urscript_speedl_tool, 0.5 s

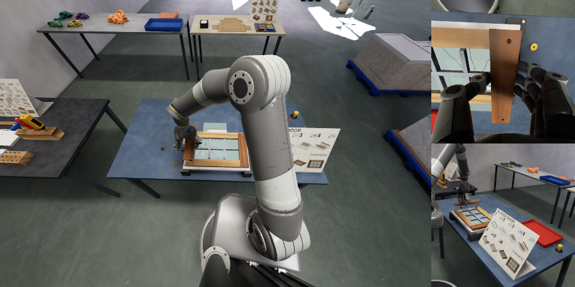R -153 712 449, 0 100 0, -100 0 4, 46, tips 0 -36 175, 30 34 178, 0 34 178, -30 34 178. Base. Head 11 57. Camera 1681, 0 84 54, 100 0 0

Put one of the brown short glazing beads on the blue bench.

speedl(in_tool([-0.127, -0.207, -0.014, -0.01, 0.00, 0.78]), a=5)
rq_move(202)
set_thumb([0.000, 0.000, 0.000])
set_index([0.000, 0.000, 0.000])
set_middle([0.000, 0.000, 0.000])
set_ring([0.000, 0.000, 0.000])
set_base([0.000, 0.000, 0.000])
set_head([0.00, 0.00])
